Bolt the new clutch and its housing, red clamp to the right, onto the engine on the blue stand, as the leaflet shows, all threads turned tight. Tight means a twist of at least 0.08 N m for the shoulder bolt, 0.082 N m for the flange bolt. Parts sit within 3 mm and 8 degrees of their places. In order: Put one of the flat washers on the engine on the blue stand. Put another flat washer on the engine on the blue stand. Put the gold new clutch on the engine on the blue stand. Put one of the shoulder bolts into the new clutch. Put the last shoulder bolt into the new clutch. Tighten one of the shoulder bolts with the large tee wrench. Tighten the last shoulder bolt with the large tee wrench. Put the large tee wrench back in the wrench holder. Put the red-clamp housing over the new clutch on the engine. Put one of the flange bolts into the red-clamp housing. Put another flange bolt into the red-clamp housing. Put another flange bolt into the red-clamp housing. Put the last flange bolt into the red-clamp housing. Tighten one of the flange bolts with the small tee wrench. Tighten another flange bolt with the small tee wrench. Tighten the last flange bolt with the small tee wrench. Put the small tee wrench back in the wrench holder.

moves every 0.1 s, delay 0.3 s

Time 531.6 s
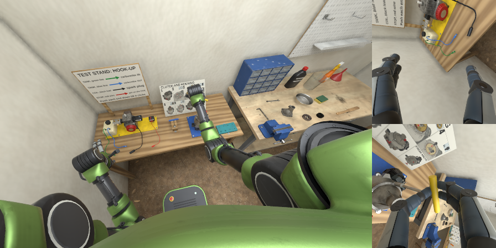C558 R526673416545558568532419549007t500488644i512512646m488513646e535643304 L383671310453565560539576449126t500575645i512426647m488426647e451655222 E488558

R503498501501534501500t500515494i500488495m500486495
R503497499501519501500t500503499i500498499m500498499
Rt500499500i500501500m500501500
R501498498t500498499i500503500m500503500
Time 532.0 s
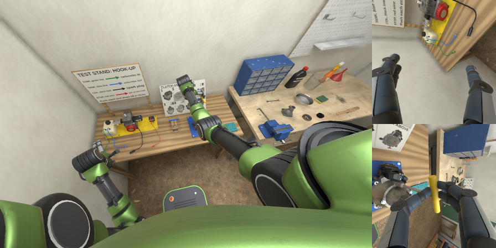C558 R527673418577558526555418519007t500488644i512512646m488513646e525624323 L383671310453565560539576449126t500575645i512426647m488426647e451655222 E488558

Rt500497499i500503500m500503500
Ri500503500
hold
Rt500498501i500502500m500502500
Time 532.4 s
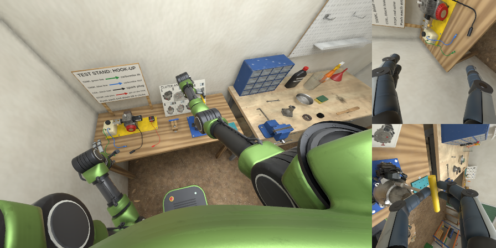C558 R528672418579558518557419512013t500485644i512514646m488515646e523617329 L383671310453565560539576449126t500575645i512426647m488426647e451655222 E488558

Rt500498501i500502500
Rt500497501m500502500
Rt500498501i500502501
R500498498
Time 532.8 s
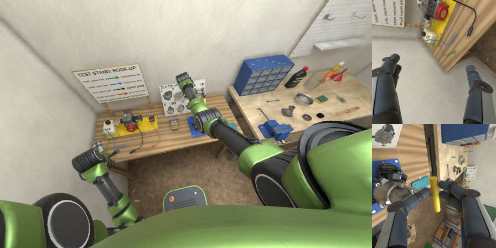C558 R528672418579558518557419512018t500482644i512517646m488518646e523617329 L383671310453565560539576449126t500575645i512426647m488426647e451655222 E488558

R498496498
R494491497500499500500
R492484496500496500500
R493476495500490500500
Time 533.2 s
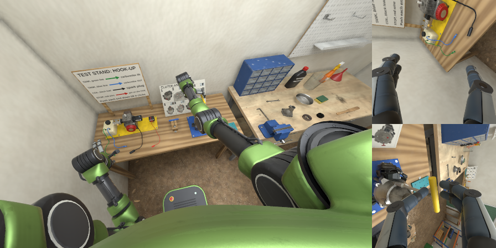C558 R528672418579558518557419512022t500480645i512519647m488519646e523617329 L383671310453565560539576449126t500575645i512426647m488426647e451655222 E488558

R496472493500481500500
R499477489500467500500
R501484486500453500500
R504492484500441499500
